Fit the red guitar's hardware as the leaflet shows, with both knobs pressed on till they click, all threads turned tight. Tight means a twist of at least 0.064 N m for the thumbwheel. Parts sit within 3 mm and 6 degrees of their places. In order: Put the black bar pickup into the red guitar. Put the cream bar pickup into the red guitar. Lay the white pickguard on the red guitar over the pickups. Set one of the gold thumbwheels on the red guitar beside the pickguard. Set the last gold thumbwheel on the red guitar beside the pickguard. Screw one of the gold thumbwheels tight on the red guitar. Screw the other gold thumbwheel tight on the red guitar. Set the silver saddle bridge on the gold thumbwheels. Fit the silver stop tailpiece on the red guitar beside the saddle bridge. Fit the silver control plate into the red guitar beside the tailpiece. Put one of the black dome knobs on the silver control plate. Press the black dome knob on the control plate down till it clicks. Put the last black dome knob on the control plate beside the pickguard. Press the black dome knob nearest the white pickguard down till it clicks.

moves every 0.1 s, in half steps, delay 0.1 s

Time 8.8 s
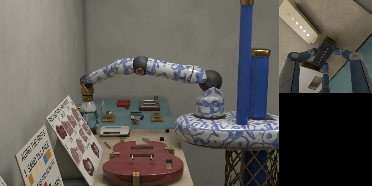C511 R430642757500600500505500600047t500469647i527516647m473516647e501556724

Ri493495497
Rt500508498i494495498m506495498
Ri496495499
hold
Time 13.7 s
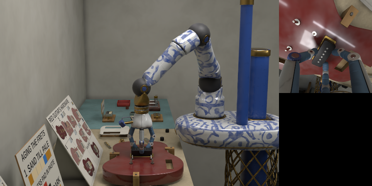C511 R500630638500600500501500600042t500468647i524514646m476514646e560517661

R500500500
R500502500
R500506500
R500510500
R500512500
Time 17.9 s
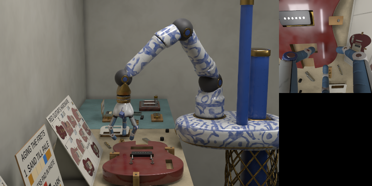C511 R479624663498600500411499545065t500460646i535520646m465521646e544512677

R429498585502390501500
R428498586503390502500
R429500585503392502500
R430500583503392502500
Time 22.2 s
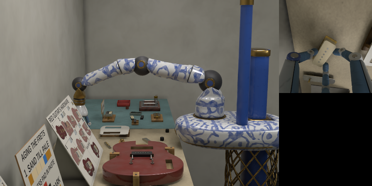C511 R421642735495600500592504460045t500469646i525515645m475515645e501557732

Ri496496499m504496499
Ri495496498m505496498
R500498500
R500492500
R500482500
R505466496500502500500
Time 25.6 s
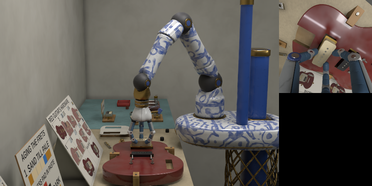C511 R500628657498600504499504400041t500469647i522515645m477515645e544506689

R502504504
R502508504500498500500
R502510504
R502510501
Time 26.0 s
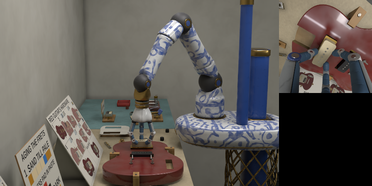C511 R500629658498600504500504400041t500469647i522515645m478515645e544506689

hold
R500502500
hold
hold
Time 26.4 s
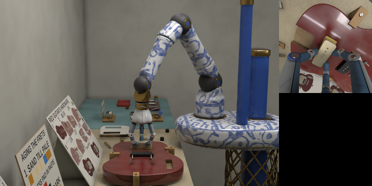C511 R500630658498600504500504400041t500469647i522515645m478515645e543507688

hold
R501498503500502500500
hold
hold
R500502500
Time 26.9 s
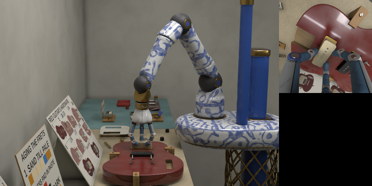C511 R500630658498600504499504400041t500469647i522515645m478515645e543507688

R500504500
R500506500
R500508500
R500512500
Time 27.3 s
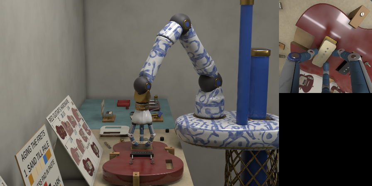C511 R500631658498600504499504400041t500469647i522515645m478515645e543507688

R500512500
R500508500
R500504500
hold
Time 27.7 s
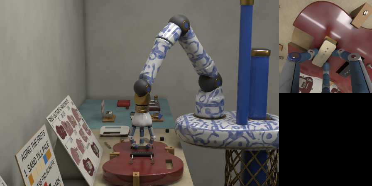C511 R500634658498600504499504400041t500469647i522515645m478515645e542508687

hold
hold
R502500501t500506498i498497499m502497499
Rt500501499i503499500m497499500
Rt500496500i508502501m492502501
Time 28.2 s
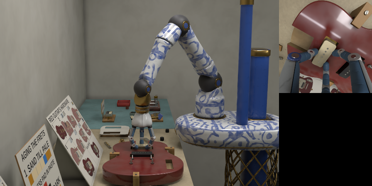C511 R500634658498600504499504400041t500469646i522515645m478515645e541508687

Rt500494500i509503501m491503501
Rt500495500i509503501m491503501
Ri507503501m495502501
Ri506502501m498501501
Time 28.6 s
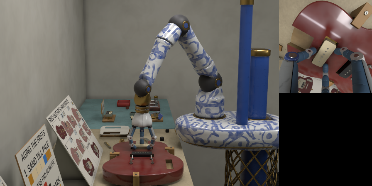C511 R500634658498600504499504400056t500463646i530518646m469518646e542508687

hold
R500498500m501500500
R500492500
R500480500i501501501
R500466500i498500500
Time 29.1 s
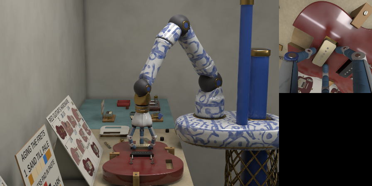C511 R500633658498600504499504400060t500463646i534519647m468519647e542508687

R499464502i497499500
R499470502
R500480500
hold
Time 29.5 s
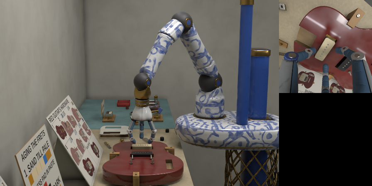C511 R500626658498600504499504400059t500463646i533519647m468519647e545505690

hold
hold
Rt500497501i503502501m497502501
R500498500t500478502i519511502m481511502
Rt500452496i542525496m457524496
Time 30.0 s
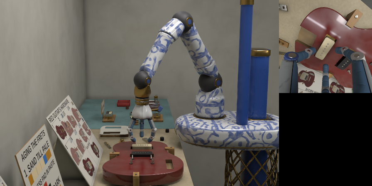C511 R500625658498600504500504400063t500461647i534520648m466520647e546505690

Rt500440484i552530485m448530486
Rt500451479i545526479m455526479
hold
R500500500
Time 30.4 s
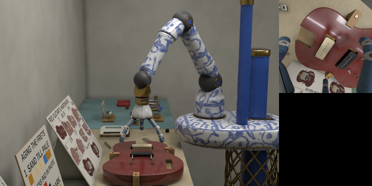C511 R500625658498600504500504400142t500400635i588551635m412551635e546504690

Rt500493493
Rt500495495
Rt500499498
hold
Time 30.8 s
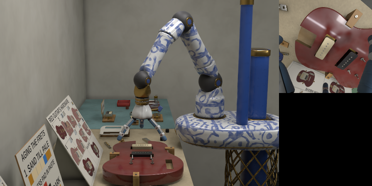C511 R500625658498600504500504400142t500391628i595555629m407554631e546505690

R497500508i499499501m501499501
R490502522t500504503i494497505m506496505
R480504547498500499500t500502501i498499501m501500500
R469506575t500504503i495497504m504498504
R463508595t500500501i501501499m497502498
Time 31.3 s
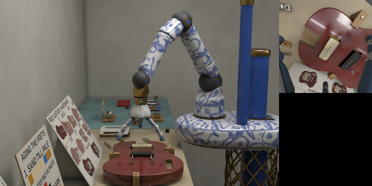C511 R498626663498600504500504400142t500394629i591553632m410552633e544504693

R459510605498500499500e480502540
R455512610t500499499
R454512611
R454510611500500500500
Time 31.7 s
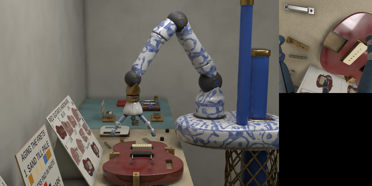C511 R491628682499600502500502400142t500394630i591553632m408553632e540504702

R454510611
R455510610500500500500
R455510610
R457512611498500499500
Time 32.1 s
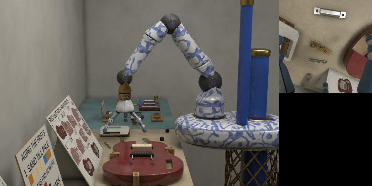C511 R480630709500600502500502400142t500394629i592554631m408553632e533507713

R456512612
R456510608499500502500
R459510605
R464508594
